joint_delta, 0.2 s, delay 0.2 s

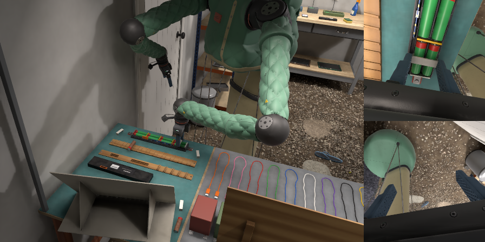R joints 83 -17 146 138 -50 -50 -121, 226 -394 86, -29 0 -96, -18 -98 6, 110. L joints 52 46 -100 123 46 -75 34, 460 138 33, 0 0 -100, -78 -63 0, 45. Torso joints 918. Base. Camera 1153 1152 1004, -47 -68 -57, -84 53 6

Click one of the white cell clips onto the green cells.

R501500500500498501502500 L499496492489496511500490 B500500500
